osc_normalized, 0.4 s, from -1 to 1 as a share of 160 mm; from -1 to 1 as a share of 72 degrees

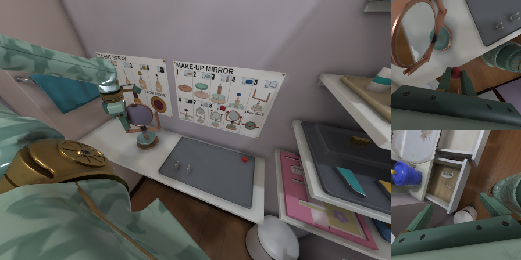R 261 -271 953, -4 -54 -84, -75 57 -33, 110. L 230 558 1114, 1 0 -100, -40 -92 0, 23. Base. Head 42 41. Camera 105 57 1456, 56 51 -65, 67 -74 0

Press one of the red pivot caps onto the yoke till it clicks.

[0.000, 0.000, 0.000, 0.000, 0.000, 0.000, -1.00, 0.008, 0.462, 0.266, 0.001, 0.003, -0.162, 0.73, 0.000, 0.000, 0.000, 0.000, 0.000]
